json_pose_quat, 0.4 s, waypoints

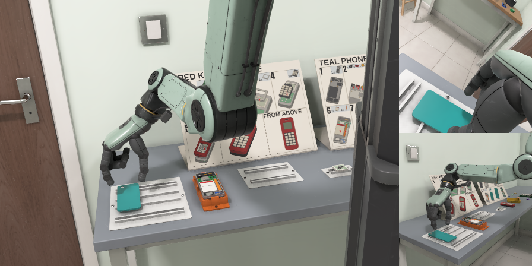R 470 -284 868, -1 8 -100, 90 44 2, 39, tips 19 16 148, 19 96 150, 8 52 90, -13 49 80. Base. Camera 8 562 1350, 27 -89 -37, -96 -26 -6
{"arm": {"position": [0.470, -0.284, 0.868], "rotation": [0.025, -0.530, -0.847, -0.029], "gripper": 0.039, "thumb": [0.019, 0.016, 0.148], "index": [0.019, 0.096, 0.150], "middle": [0.008, 0.052, 0.090], "ring": [-0.013, 0.049, 0.080]}, "base": [0.000, 0.000, 0.000]}

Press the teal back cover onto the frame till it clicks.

{"arm": {"position": [0.473, -0.289, 0.829], "middle": [0.007, 0.052, 0.089]}}
